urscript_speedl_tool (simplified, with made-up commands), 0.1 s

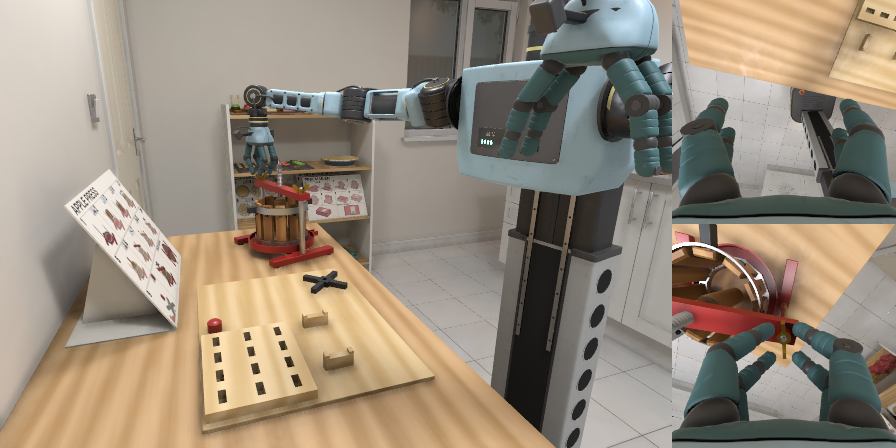R -235 204 1287, 0 100 0, -75 0 66, 18, tips 18 -17 131, 19 17 131, -19 17 131, -19 -17 131. L 233 45 398, 0 100 0, -51 0 86, 112, tips 19 66 131, 19 -66 131, -19 -66 131, -19 66 131. Base. Camera 1212, 0 28 96, 100 0 0

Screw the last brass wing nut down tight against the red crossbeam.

right: speedl(in_tool([0.000, 0.000, 0.000, 0.00, 0.00, 0.00]), a=5)
right: rq_move(234)
right: set_thumb([0.000, 0.000, 0.000])
right: set_index([0.000, 0.000, 0.000])
right: set_middle([0.000, 0.000, 0.000])
right: set_ring([0.000, 0.000, 0.000])
left: speedl(in_tool([0.000, 0.000, 0.000, 0.00, 0.00, 0.00]), a=5)
left: rq_move(0)
left: set_thumb([0.000, 0.000, 0.000])
left: set_index([0.000, 0.000, 0.000])
left: set_middle([0.000, 0.000, 0.000])
left: set_ring([0.000, 0.000, 0.000])
set_base([0.000, 0.000, 0.00])
